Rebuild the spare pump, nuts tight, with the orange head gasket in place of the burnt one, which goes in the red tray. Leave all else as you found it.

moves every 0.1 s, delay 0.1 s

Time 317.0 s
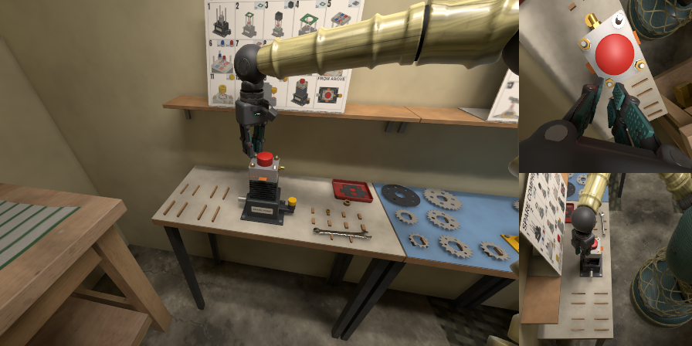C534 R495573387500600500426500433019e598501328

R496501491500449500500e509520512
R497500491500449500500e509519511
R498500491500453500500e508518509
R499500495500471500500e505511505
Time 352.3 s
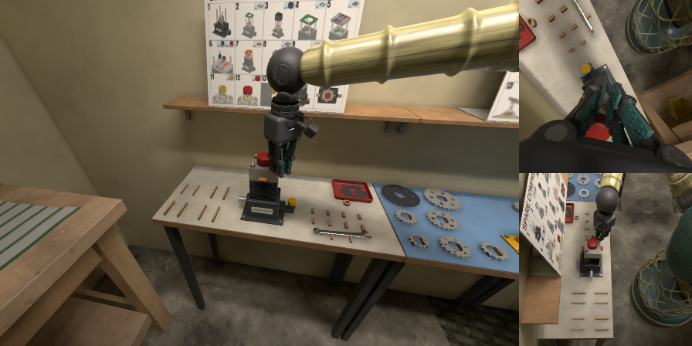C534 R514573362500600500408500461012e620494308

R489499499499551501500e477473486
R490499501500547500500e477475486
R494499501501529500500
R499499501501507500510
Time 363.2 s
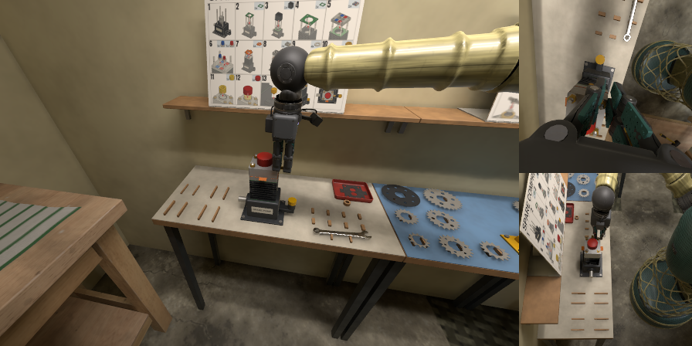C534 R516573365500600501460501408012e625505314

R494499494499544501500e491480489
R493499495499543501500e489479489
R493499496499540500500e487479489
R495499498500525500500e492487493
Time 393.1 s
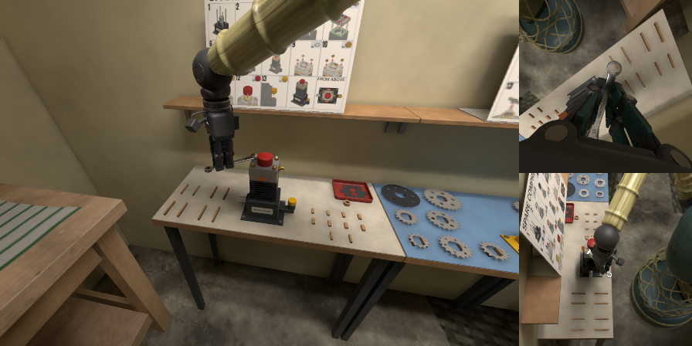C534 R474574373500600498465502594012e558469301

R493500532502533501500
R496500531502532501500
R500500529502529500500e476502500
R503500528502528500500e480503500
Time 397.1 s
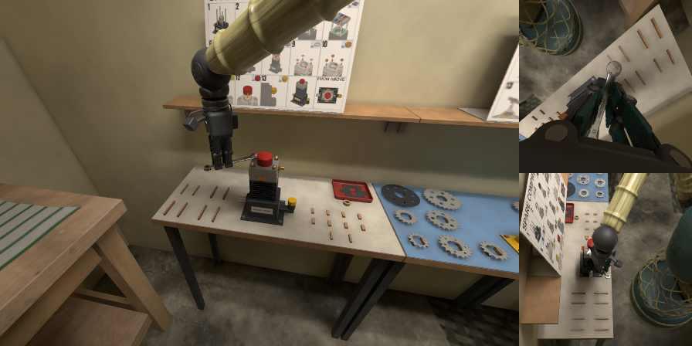C534 R473574374500600498467502594013e557469302

R493500527502526501500e475500498
R496500525502523501500e479500499
R498500523503520501500e483500499
R499500516503513500500
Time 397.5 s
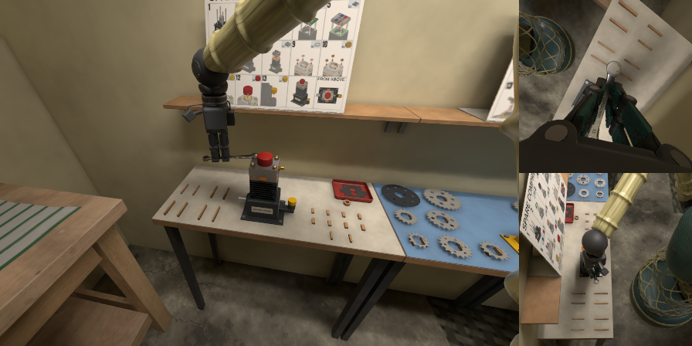C534 R472574382499600498498502600013e548469302

hold
hold
R500500510502506500500
R500499513502509500500
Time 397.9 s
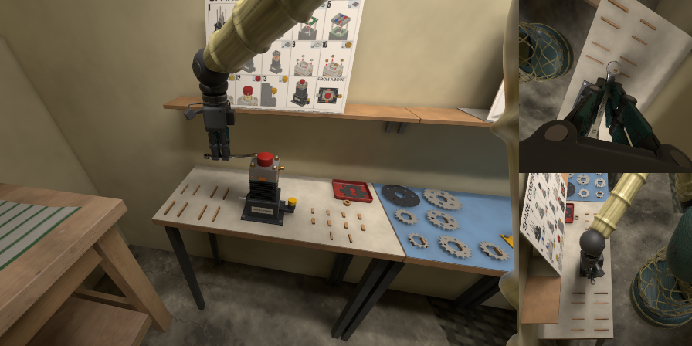C534 R472574384499600499504501600013e547469302

R500499511502507500500
hold
hold
R500500510502506500500
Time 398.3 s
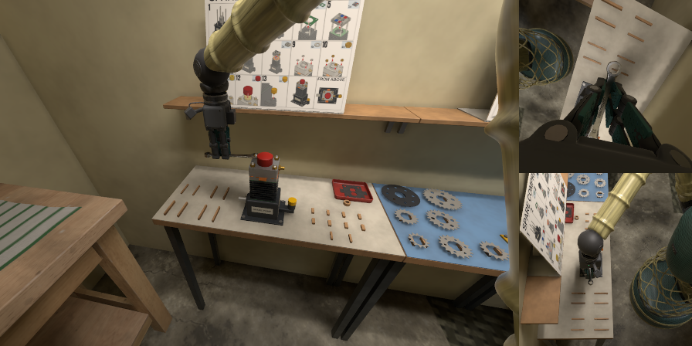C534 R472574385499600499508501600012e545470302

R501500512502509500500
R501499511
hold
hold
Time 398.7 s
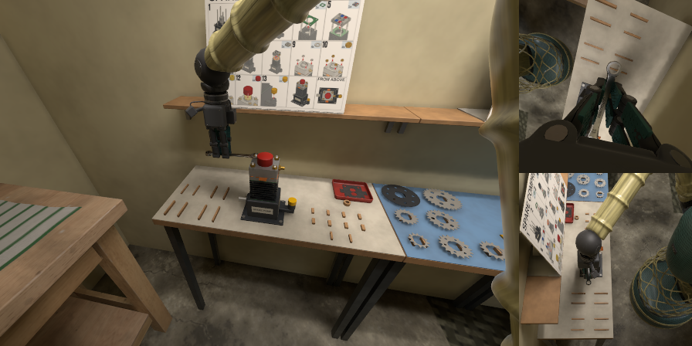C534 R472574386499600499514501599013e544470302

R501500510502506500500
R502500512502509500500
R502500511
hold
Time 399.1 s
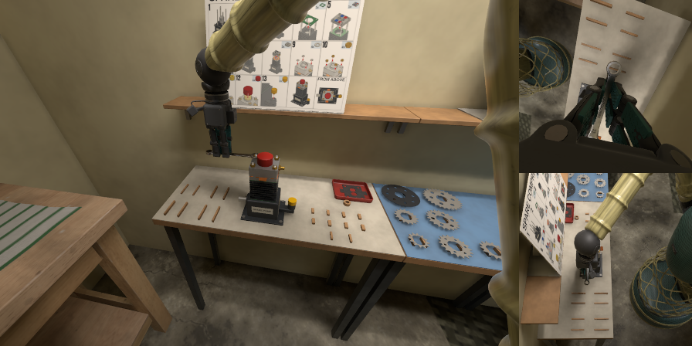C534 R472574388499600499519501598013e543470302

R501499507502503500500
hold
hold
R502500510502506500500
R503500512502509500500
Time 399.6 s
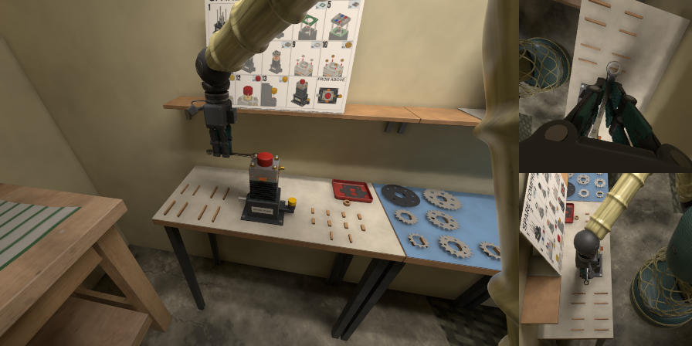C534 R472574389499600499522501598013e542470302

R502500511
R502500508502504500500
hold
hold
R503500510502507500500e498501500
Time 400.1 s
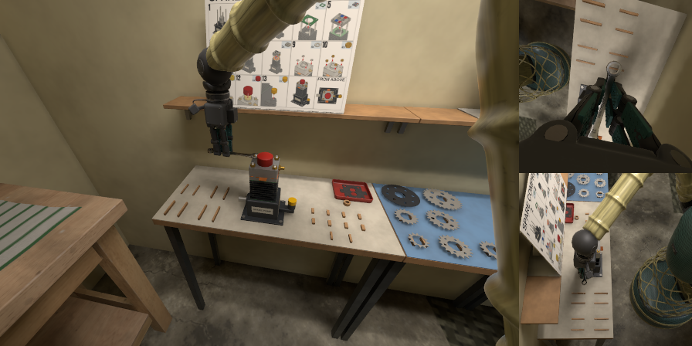C534 R473574390499600499525502597013e542470303

R504500513502509500500
R503500511502508500500
hold
hold
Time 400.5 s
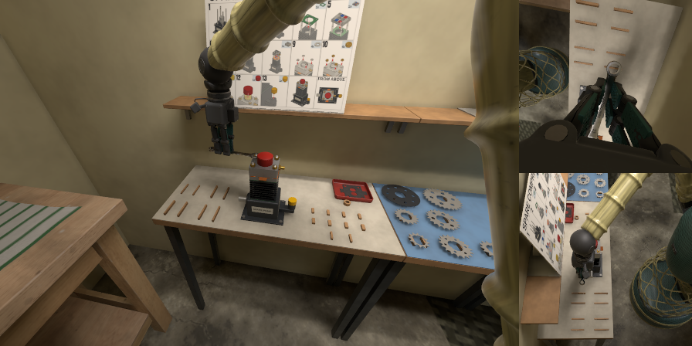C534 R473573391499600499531501595013e541471303

R503500510502506500500
R504500512502509500500
R504500512502509500500
R504500512
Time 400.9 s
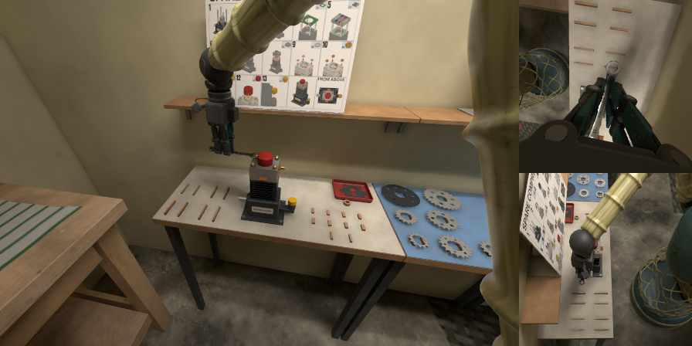C534 R473573392499600498534502594014e541471304

hold
hold
R503500508503503499500
R502500505503500499500
R501500501503498500500
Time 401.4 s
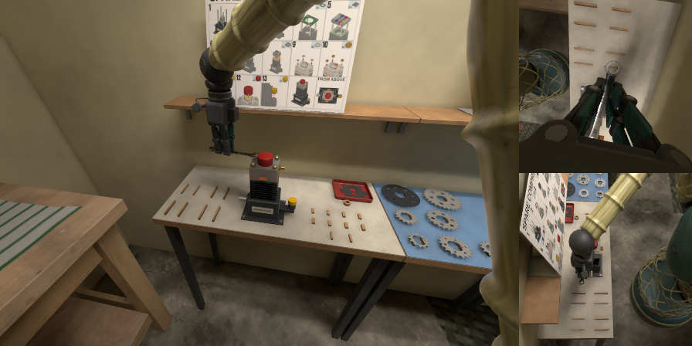C534 R473573391499600498533502594013e541470303

R500500498502497500500
R499500496501495500500
R498500494501494499500
R493500495500495500500
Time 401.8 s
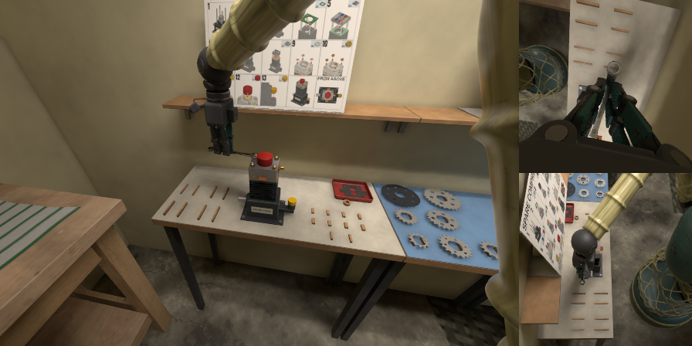C534 R472573390499600500527500596012e541469301

R488499497500498500500e497502504
R487492499
R492485499500498500500
R506479497500488500500
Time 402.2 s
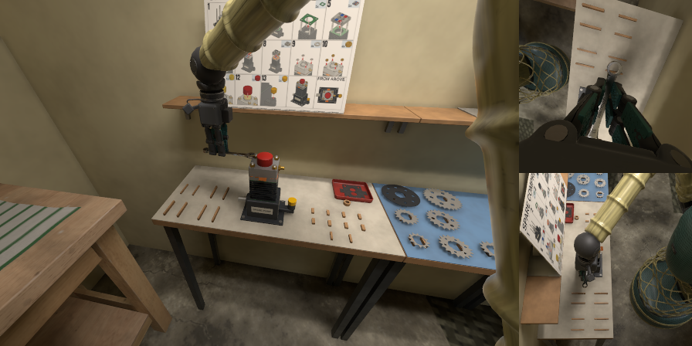C534 R468571388499600501524500597012e540469301

R520478497500476500500
R532483496500464500500e551501507
R538490494499456500500e561506511
R540494494499453500500e561510511
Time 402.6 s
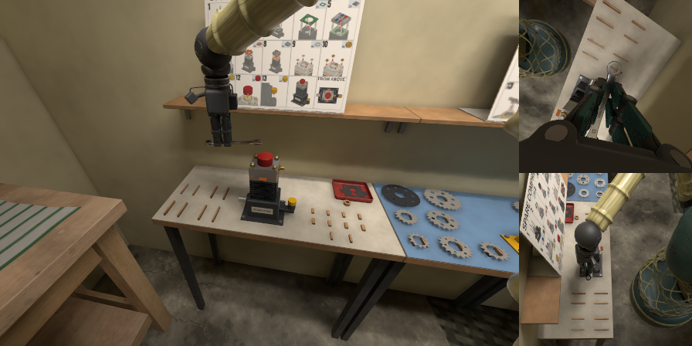C534 R478564387499600501482499598012e560470303

R541495493500452499500e560512509
R541495493500451499500e559515508
R540496494500452499500e557518508
R540498494500452499500e555521507
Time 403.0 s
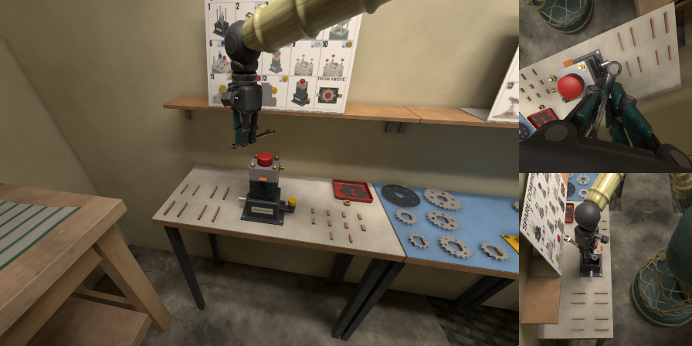C534 R495562384499600500421500561012e586476306

R540499494500452499500e553523505
R540500493499452499500e550525503
R540501493499452499500e549527502
R540502494500453499500e547528500
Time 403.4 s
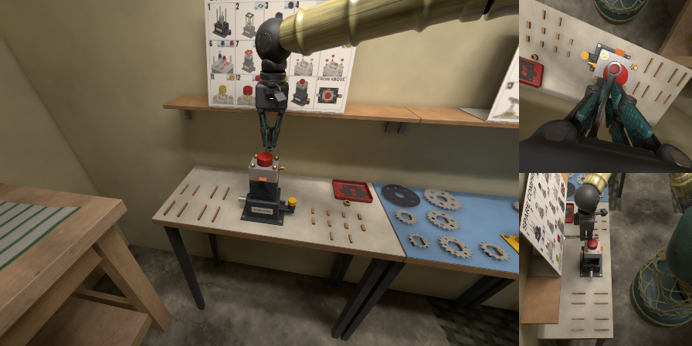C534 R513561381500600499400500493012e609487307

R540503494500452499500e546528498
R540504494500452499500e544529497
R540504494500452499500e541529495
R539504494500453499500e539530493
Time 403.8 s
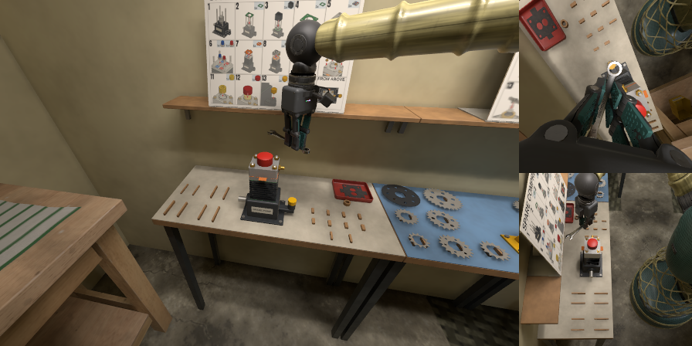C534 R531563379501600499430500428012e628500306

R537505494500456499500e535528492
R526513495500468500500
R514520498499481500500
R505521500
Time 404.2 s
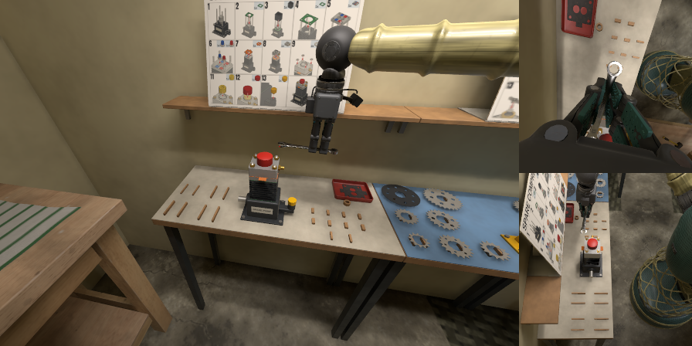C534 R544567377501600500479500402012e640510304

R500517500500498500500
R499509499
R500503499
hold
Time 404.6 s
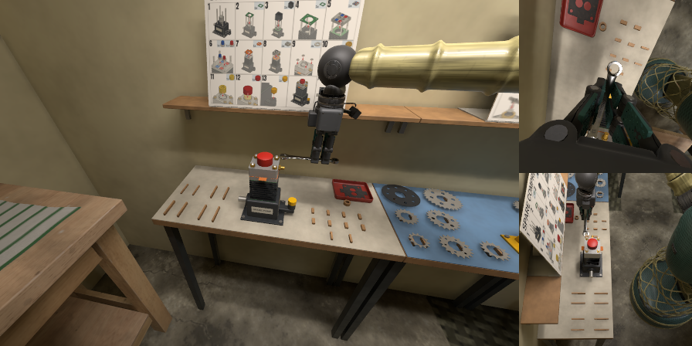C534 R545573376501600500483500401012e641511304

hold
R497499500
R495499500500500499500
R492500499e495500505
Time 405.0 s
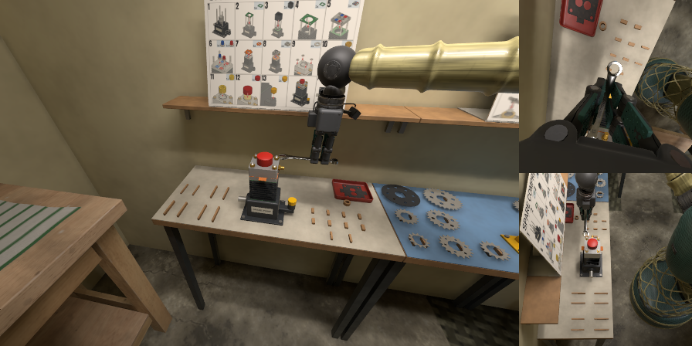C534 R544573376502600500483500401012e640511305

R491500499
R494500499
hold
hold
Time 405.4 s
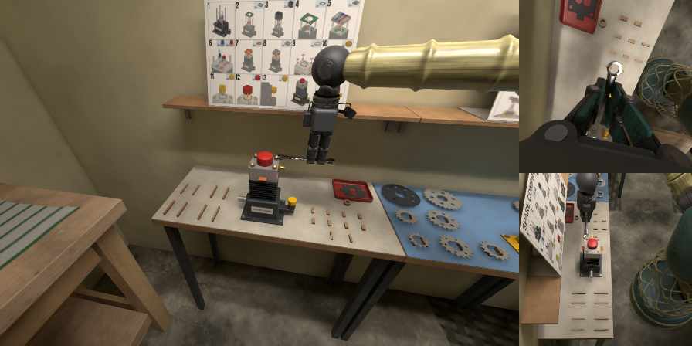C534 R542573376502600500483500402012e639511306

hold
R497499499
R494499499
R494499500
R496499498500502500500
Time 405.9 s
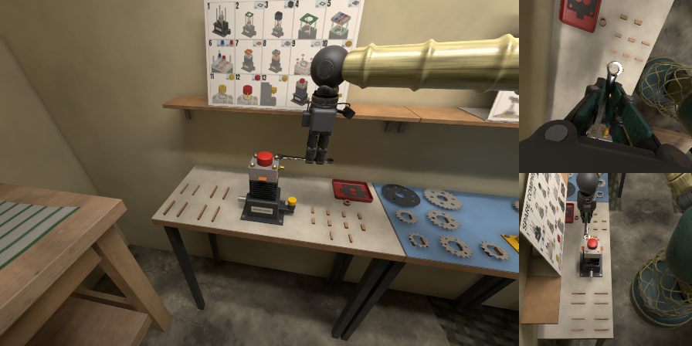C534 R541573376502600500483500401012e637510307

R495500486500514500500
R491500474500528501500e500487488
R487499471499532500500e497485489
R485499474499530501500e494484490
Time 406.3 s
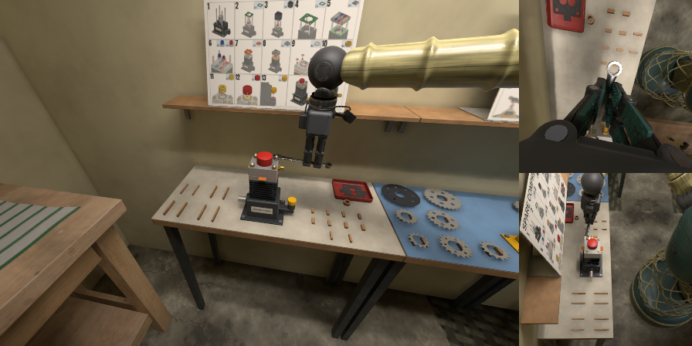C534 R538574369502600500456501410012e637505303

R483500478499528501500e491483491
R481499480499527501500e488483493
R480499483499525501500e487484495
R480499486499523501500e486484497
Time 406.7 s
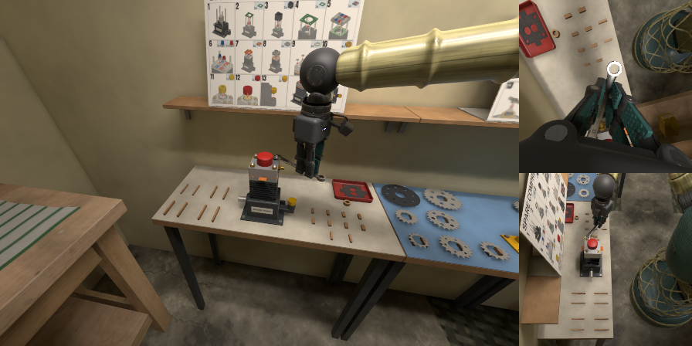C534 R531573360503600500422502437012e631497299

R480500489499521502500
R482500491499519502500
R488500495499511502500
hold
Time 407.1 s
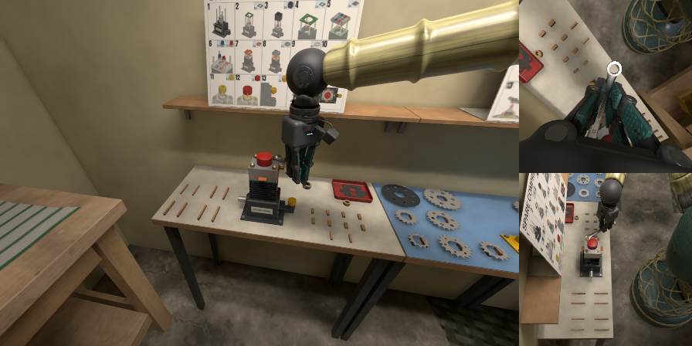C534 R524573355502600499407501463012e625491298

R502500501500495501500
R507499503500491501500
R507499502500492500500
R505499499500496500500
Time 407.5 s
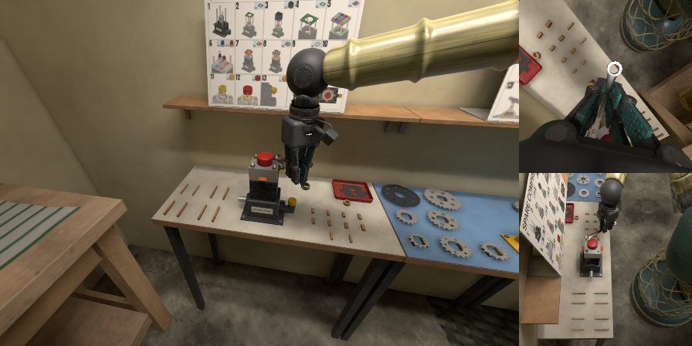C534 R526573356501600498409500458012e628493298

R505500494
R510500492500497500500e512506494
R519499501500485500500e520516498
R527499514500472500500e524525503
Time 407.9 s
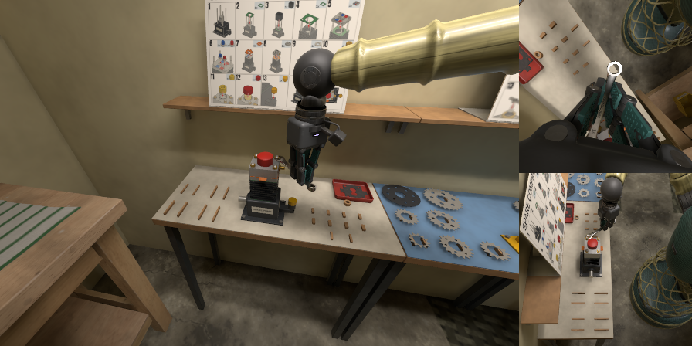C534 R530573354501600499412500452012e634496296

R528500525500467500500e521526506
R524500529500466499500e515524510
R519499531501466499500e508521513
R514500533501466499500e504518514
